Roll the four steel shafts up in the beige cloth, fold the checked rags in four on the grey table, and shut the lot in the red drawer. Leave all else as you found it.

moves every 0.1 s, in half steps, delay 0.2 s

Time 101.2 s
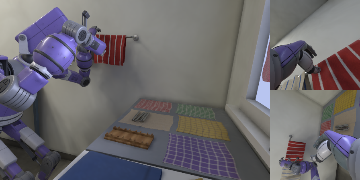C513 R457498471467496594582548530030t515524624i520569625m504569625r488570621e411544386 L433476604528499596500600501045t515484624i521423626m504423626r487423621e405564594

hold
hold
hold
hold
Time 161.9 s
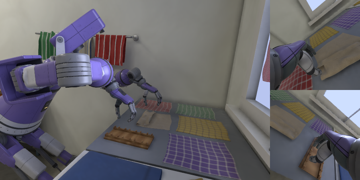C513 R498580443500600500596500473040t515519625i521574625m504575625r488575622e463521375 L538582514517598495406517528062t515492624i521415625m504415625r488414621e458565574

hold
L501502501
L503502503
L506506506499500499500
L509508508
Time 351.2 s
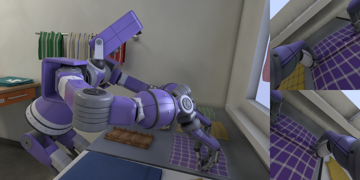C513 R571595384500600500596500472000t514538625i520551626m504552626r488547622e481541354 L584595428500600500404500528000t514462625i519448626m504449626r487453622e537565505

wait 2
R501504499 L500504500
R501498499 L500500500
R500490497e499488499 L500490500
R499478499 L500480500
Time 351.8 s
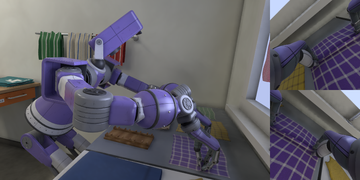C513 R571595384500600500596500472000t514538625i521551626m504552626r488547622e481541354 L584595428500600500404500528000t515462625i521449626m504449625r487453622e537565505

R500466500 L500468500
R500460500 L500460500e508474500
R501454499 L503452500
R504446499 L504446501
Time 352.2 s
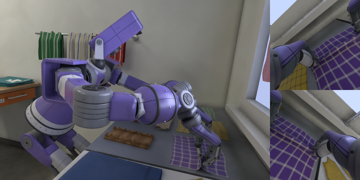C513 R571589384500600500596500472000t514539625i521552626m504552626r488547622e481538353 L584589428500600500404500528000t515462625i521449626m504449625r487453622e538562505

R507442498 L506444500
R508444497 L510444498
R513444496 L514444497
R517450494 L517450497
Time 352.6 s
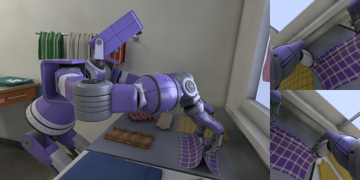C513 R572578384500600500596500472000t514539625i521552626m504552626r488547622e482534354 L585578428500600500404500528000t515462625i521449626m504449625r487453622e539555503

R522458491 L524458495
R525468491 L528468494
R525478491 L528478494
R524486493 L524486495
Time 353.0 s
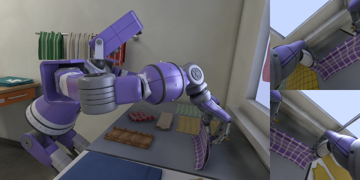C513 R576569382500600500596501472000t514539625i521552626m504552626r488547622e485530356 L589569427500600500404500528000t515462625i521449626m504449625r487453622e540549499

R517492494 L518492495
R510496496 L511496497
L506498500
R503500500
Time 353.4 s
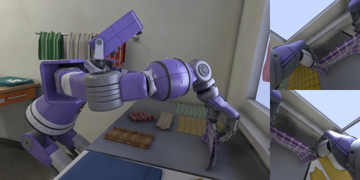C513 R580567381500600500596500472000t514539625i521552626m504552626r488547622e488530358 L593567426500600500404500528000t515462625i521449626m504449625r487453622e540546497

hold
hold
hold
hold
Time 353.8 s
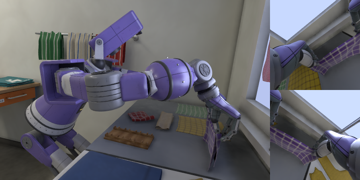C513 R580567381500600500596500472000t514539625i521552626m504552626r488547622e488530358 L593567426500600500404500528000t515462625i521449626m504449625r487453622e540546497

hold
hold
hold
hold
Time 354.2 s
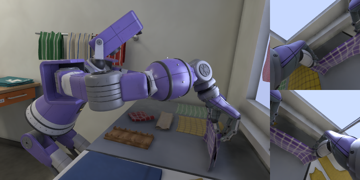C513 R580567381500600500596500472000t514539625i521552626m504552626r488547622e488530358 L593567426500600500404500528000t515462625i521449626m504449625r487453622e540546497

hold
hold
hold
hold
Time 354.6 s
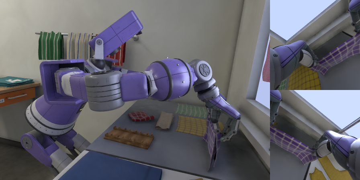C513 R580567381500600500596500472000t514539625i521552626m504552626r488547622e488530358 L593567426500600500404500528000t515462625i521449626m504449625r487453622e540546497

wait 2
R497500500 L497502500
R493502502 L493502502
R486504503 L487504504
R480506503 L483506506
R475508506 L476508507
R470510508 L469510509
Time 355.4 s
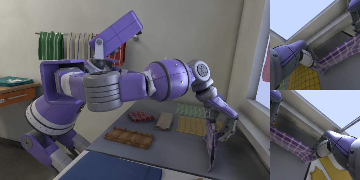C513 R578568382500600500596500472000t514539625i521552626m504552626r488547622e486530357 L591568426500600500404500528000t515462625i521449626m504449625r487453622e540548498

R466514509 L466514512e502516524
R463518509e474500483 L465518511e500516525
R465524508 L468524510
R468524508 L469526509
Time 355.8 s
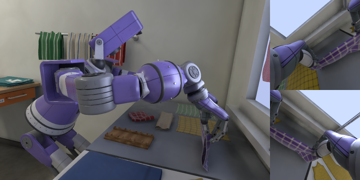C513 R571571384500600500596500472000t514539625i521552626m504552626r488547622e482531354 L584570428500600500404500528000t515462625i521449626m504449625r487453622e540551503

R470530508 L469528509
R470530508 L470530510
R470530508 L472530509
R469530509 L472530509
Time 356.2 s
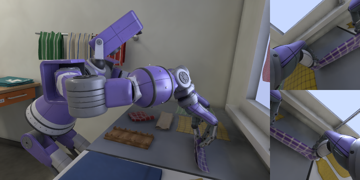C513 R565576386500600500596500472000t514539625i521552626m504552626r488547622e477533351 L578576430500600500404500528000t515462625i521449626m504449625r487453622e540556506

R470528508 L469530509
R469528509 L469528509
R468526508 L469526509
R466526509 L468526510
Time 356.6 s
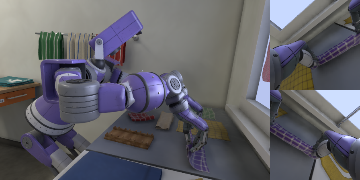C513 R559582387500600500596500472000t514539625i521552626m504552626r488547622e474535349 L572582432500600500404500528000t515462625i521449626m504449625r487453622e538561509

R466524509 L468524510
R466524509 L465524511
R466524509 L466524509e496514516
R466524509 L468524510
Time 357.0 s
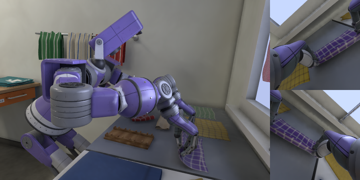C513 R552587389500600500596500472000t514539625i521552626m504552626r488547622e469537348 L565587434500600500404500528000t515462625i521449626m504449625r487453622e537566512

R469522509 L470522510
R470518508 L469518509
R475516506 L475516506
R479512505 L480512506
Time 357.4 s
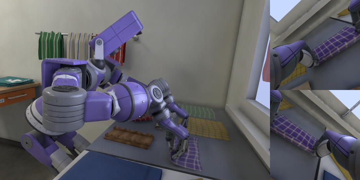C513 R545592392500600500596500472000t514539625i521552626m504552626r488547622e466539346 L558592436500600500404500528000t515462625i521449626m504449625r487453622e536569514

R486508503 L487508504
R492504503 L492504503
R496502501 L497502503
hold
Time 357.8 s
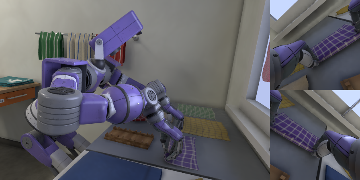C513 R542593392500600500596500472000t514539625i521552626m504552626r488547622e464540346 L555593437500600500404500528000t515462625i521449626m504449625r487453622e535571515

hold
L500500500
Rt504531486r500501500
Rt503521491i499492496m501497497r499507501 Lt503478490i500507497m500502497r500494501
Rt501500497i500507499m500510499r499520502 Lt501499497i500493500m499489500r499485501
Rt501485499i500517500m500517500r500520500 Lt500515499i500481499m500481501r499477500
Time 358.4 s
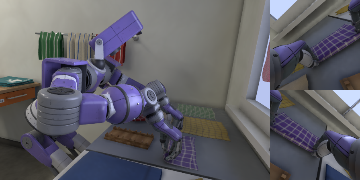C513 R542593392500600500596500472000t514539625i521552626m504553626r487548622e464540346 L555594437500600500404500528000t515462625i521448626m504448625r487452622e535571515

Rt500480500i500519499m500514499 Lt500519500i499481499m500484500r500482499
Rm500512500r501507498 Li500485499m500489500r501490499
Rt500493500m500505500r500506499 Lt500507500i500495500r501495499
Rt500499500i500501500 Lt500501500
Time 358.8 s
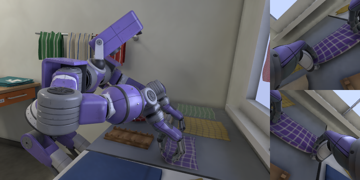C513 R542593392500600500596500472032t515523624i521571625m504569624r487568622e464540346 L555594437500600500404500528033t515477624i521429625m504430625r487430622e535571515

hold
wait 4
R497500500
R496498501500500503500 L497498500500500503500
R493496502501500504500 L493496502500500506500
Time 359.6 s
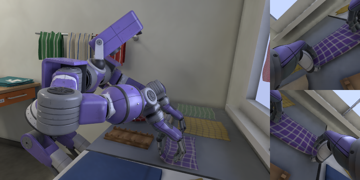C513 R542593392500600500596500472035t515522624i521572625m504572625r487573621e464540346 L555594437500600500404500528035t515478624i521428625m504428625r487427621e535571515

R493494502503500506500 L492494503502500507500
R490494502502500507500 L489494503503500508500
R490492502503500508500e500486500 L489492503503500508500
R490492504503500508500 L489492503502500507500e504488499
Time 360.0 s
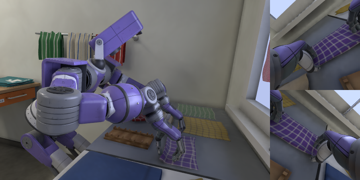C513 R540593393496600501596504472035t515522624i521572625m504572625r487573621e464539346 L553593437496600501404496528035t515478624i521428625m504428625r487427621e535570515

R489492503503500508500 L490492504502500507500e507482501
R489494503502500507500 L490496504503500508500e510482501
R490494502502500507500 L490494504503500508500e508482500
R492496503502500507500 L492496503503500506500e507482501
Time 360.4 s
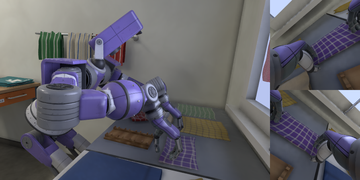C513 R538591393491600503596510472035t515522624i521572625m504572625r487573621e464537346 L551591438491600502404490528035t515478624i521428625m504428625r487427621e536567515

L494496500501500504500e506484503
R499498501500500503500 Le503490503
hold
R500500500
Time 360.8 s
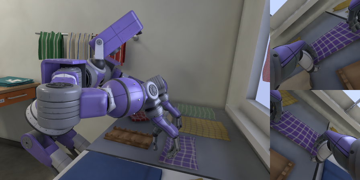C513 R536590394487599504595513472035t515522624i521572625m504572625r487573621e464537346 L549590439487599504405486528035t515478624i521428625m504428625r487427621e538564515

hold
hold
hold
R500494500t500495500i500505500m500505500r500505500 L500498500500502500500t500504500i500497500m500497500r500497500
R499488499 L500494500500506500500e507484507
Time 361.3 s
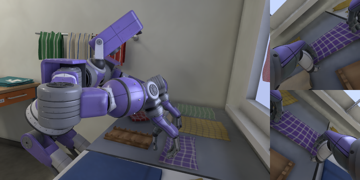C513 R536590394487599504595514472035t515522624i521572625m504572625r487573621e464537346 L549590438487599504405486528035t515478624i521428625m504428625r487427621e537564515

R497476497500500497500 L501486499499510499500t500503500i500497500m500497500e510472510
R494466492 L503480497499514499500e510470510
R490458476499500496500 L504478493499518499500e506478508
R484460459499500496500 L505482489500524497500
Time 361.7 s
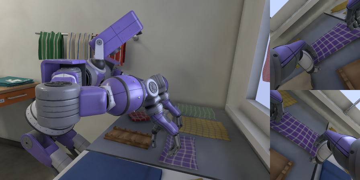C513 R536586393488599504595513472044t515517624i521577625m504577625r487578621e463536345 L550588438488599504407487534042t515482624i521425625m504425625r487424621e539560516

R479462447498500493500 L507484484497530497500
R475464437498500493500 L507488481496534496500
R472468434498500493500 L507492479496536496500
R472472431497500494500 L508496477496536496500
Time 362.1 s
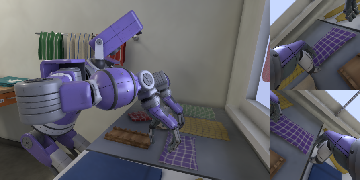C513 R532578383492600502596508472045t515517624i521577625m504577625r487578621e451534343 L551585435491599505415489552042t515482624i521425625m504424625r487424621e540558518

R471480430497500494500 L508498477494536497500
R469488428497500494500 L508498477494538497500
R471496433499500496500 L508498477496538496500
R473500438499500496500 L508498477497538497500
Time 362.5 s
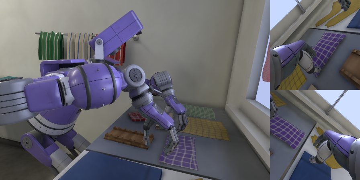C513 R525573369497600501596503472045t515517624i521577625m504577625r487578621e436535343 L553584430494600504432493573042t515482624i521425625m504424625r487424621e540558518

R478500445 L511498477497538497500
R482500458500502497500 L509496476494536497500
R487500471500500497500 L508498477494536497500e503494494
R491500480 L507502479497536497500
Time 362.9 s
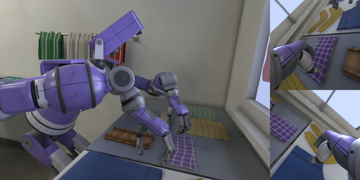C513 R521573358499600500596501472045t515517624i521577625m504577625r487578621e426536344 L555583426498600502453497588042t515482624i521425625m504424625r487424621e540558517

L508502480497536497500
R500500497 L507504481496534499500
L505506483497532500500
L504508484499530499500
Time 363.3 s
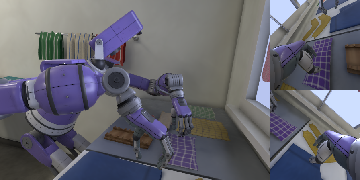C513 R520573355500600500596500472045t515517624i521577625m504577625r487578621e424537345 L556584421499600500477499597042t515482624i521425625m504424625r487424621e540557515

L503508486499528499500
L503508486500528500500
L503508489500526500500
L503510489500524500500
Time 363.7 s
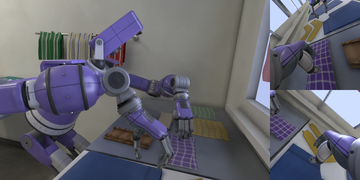C513 R520573355500600500596500472045t515517624i521577625m504577625r487578621e424537345 L557585418500600500498500600042t515482624i521425625m504424625r487424621e540558510

L501512490500522500500
L501510490500520500500
L501512490500518500500
L503512491500518500500
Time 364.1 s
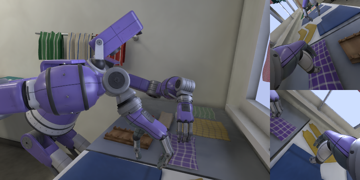C513 R520573355500600500596500472045t515517624i521577625m504577625r487578621e424537345 L557587416500600500515500599042t515482624i521425625m504424625r487424621e539558506

L503516491500516500500
L501518493500514500500
L501522496500510500500
L500520497
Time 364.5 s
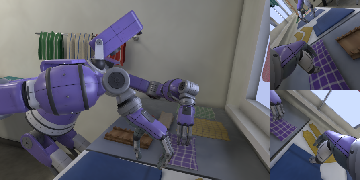C513 R520573355500600500596500472045t515517624i521577625m504577625r487578621e424537345 L558590414500600500526500597042t515482624i521425625m504424625r487424621e539559502

L500518500
L500516500
L501514501
L500512500
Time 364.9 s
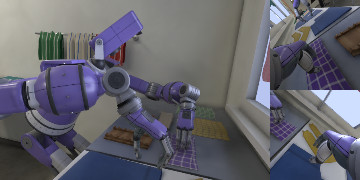C513 R520573355500600500596500472045t515517624i521577625m504577625r487578621e424537345 L558594414500600500528500596042t515482624i521425625m504424625r487424621e538561502

L500508500
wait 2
Lt500494500i500505500m500505500r500504500
hold
Li500505500m500505500r500504500
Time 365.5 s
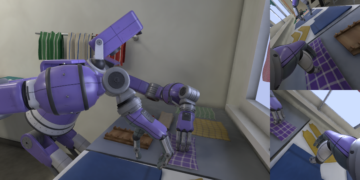C513 R520573355500600500596500472045t515517624i521577625m504577625r487578621e424537345 L558595414500600499528501596042t515482624i521425625m504425625r487424621e538561502

Lt500496500i500505500m500505500r500504500
Lt500496500i500505500m500505500r500504500
Lt500496500i500505500m500505500r500504500
Lt500496500i500505500m500505500r500504500
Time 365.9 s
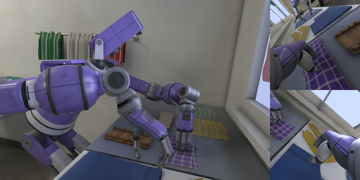C513 R520573355500600500596500472045t515517624i521577625m504577625r487578621e424537345 L558595414500600499528501596030t515477624i521431625m504431625r487430621e538561502

Lt500495500i500505500m500505500r500504500
Lt500495500i500505500m500505500r500504500
Lt500495500i500505500m500505500r500504500
Lt500495500i500505500m500505500r500504500
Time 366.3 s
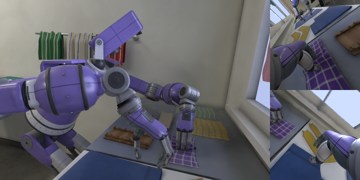C513 R520573355500600500596500472045t515517624i521577625m504577625r487578621e424537345 L558595414500600499528501596020t515473624i521437625m504438625r487435621e538561502

Lt500495500i500505500m500505500r500504500
Lt500494500i500506500m500505500r500504500
Lt500494500i500506500m500505500r500504500
Lt500493500i500507500m500505500r500504500
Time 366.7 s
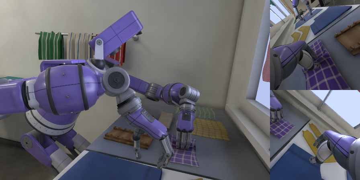C513 R520573355500600500596500472045t515517624i521577625m504577625r487578621e424537345 L558595414500600500528501596010t515468625i521442626m504444625r487440621e538561502

Lt501492499i500508499m500505500r500504500
Lt501496499i500507498m500506499r500504500
Lt501490497m500503498r500506500
Lt502479493i499510496m501506497r500507500
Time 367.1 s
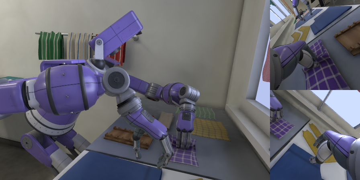C513 R520573355500600500596500472045t515517624i521577625m504577625r487578621e424537345 L558595414500600500528500596002t515466626i521449626m504448626r487445621e538561502

Lt503468488i498514494m501508496
Lt504465485i498516492m501509495
hold
Li497517492m501509495
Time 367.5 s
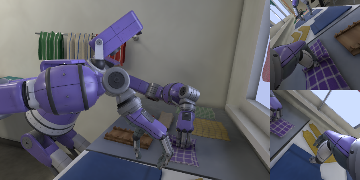C513 R520573355500600500596500472045t515517624i521577625m504577625r487578621e424537345 L558595414500600500528500596000t515465625i522451625m504450626r487452621e538561502

L500508500
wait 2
L500504500
L500500500
L500494500
L500484500
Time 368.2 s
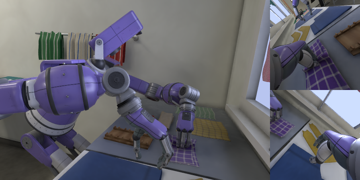C513 R520573355500600500596500472045t515517624i521577625m504577625r487578621e424537345 L558595414500600500528500596000t515464625i521449626m505449626r487453621e538561502

L500472500i498519491
L500464500e507474498
L500458500
L503454500
